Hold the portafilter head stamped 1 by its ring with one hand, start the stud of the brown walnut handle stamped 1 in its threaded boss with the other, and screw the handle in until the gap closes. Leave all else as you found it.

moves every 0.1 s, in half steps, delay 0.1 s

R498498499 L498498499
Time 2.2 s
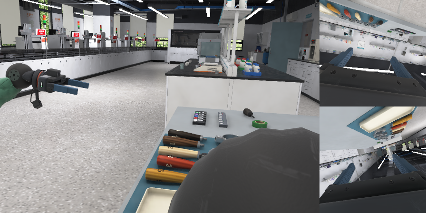C514 R534537317540533585411491545110e460547159 L438542483598516494506499600110e283605465

Re505500504
Re506482500
Re506470496
Re506468496
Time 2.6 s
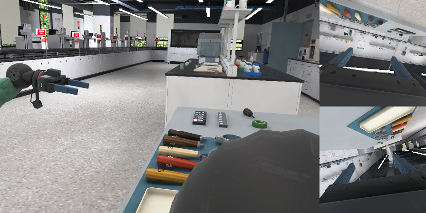C514 R534538317540533585411491545110e461543158 L438542483598516494506499600110e283605465

Re505474498
Re506476500
Re506476500
Re506476500
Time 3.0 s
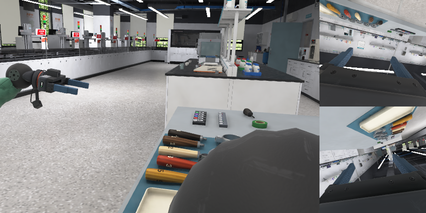C514 R534538317540533585411491545110e461537157 L438542483598516494506499600110e283605465

Re506476500
hold
Re506484502
Re506482502
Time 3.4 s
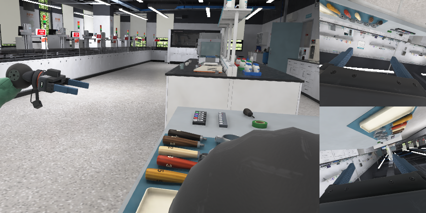C514 R534538317540533585411491545110e461532156 L438542483598516494506499600110e283605465

Re504478500
Re506486502
Re507482503
hold
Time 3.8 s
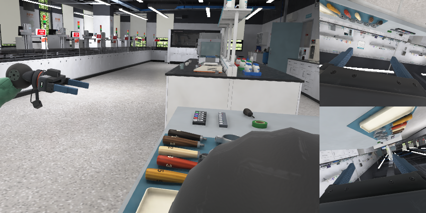C514 R534538317540533585411491545110e461527155 L438542483598516494506499600110e283605465

Re506488502
Re507480505
R496496499
Re507488505
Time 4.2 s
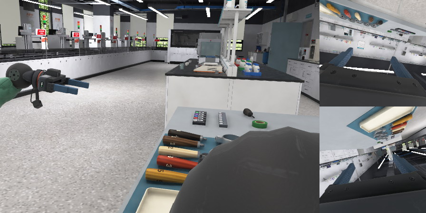C514 R534537317540533585411491545110e461524155 L438542483598516494506499600110e283605465

hold
hold
R498498499
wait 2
R499500513497502501487 L510502497501500503488
